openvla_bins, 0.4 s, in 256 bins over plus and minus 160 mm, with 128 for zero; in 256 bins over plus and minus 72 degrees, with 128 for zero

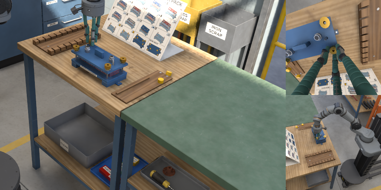R -234 -250 1824, -10 82 57, -96 -23 17, 26. Base. Camera 1812, 10 -82 -57

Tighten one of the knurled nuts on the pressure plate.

128 128 128 119 200 178 33 128 128 128
